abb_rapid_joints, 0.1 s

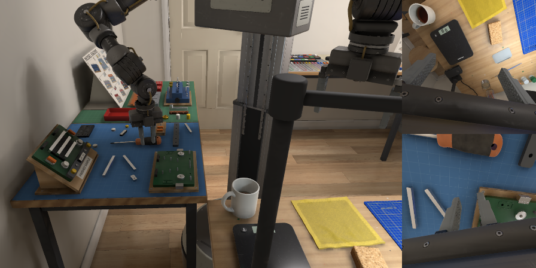R joints 61 32 -112 106 -59 -33 100, 352 -222 65, 0 0 -100, -86 51 0, 29. L joints -42 132 17 127 -46 7 152, 399 412 363, 0 0 -100, 0 100 0, 110. Torso joints 926. Camera 998 479 590, -72 -51 -47, -59 81 2
T_ROB_R: MoveAbsJ [60.9,32.1,-111.6,105.7,-59.3,-33.4,99.5], vmax, fine, tool0;
T_ROB_R: g_MoveTo 28.8;
T_ROB_L: MoveAbsJ [-42.1,132.4,17.1,126.9,-46.5,6.5,151.7], vmax, fine, tool0;
T_ROB_L: g_MoveTo 110.0;
Set_torso [925.7];

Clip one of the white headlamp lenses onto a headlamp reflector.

T_ROB_R: MoveAbsJ [62.8,40.5,-112.4,102.1,-53.5,-28.0,83.9], vmax, fine, tool0;
T_ROB_L: MoveAbsJ [-42.3,132.5,17.1,126.8,-46.4,6.4,151.7], vmax, fine, tool0;
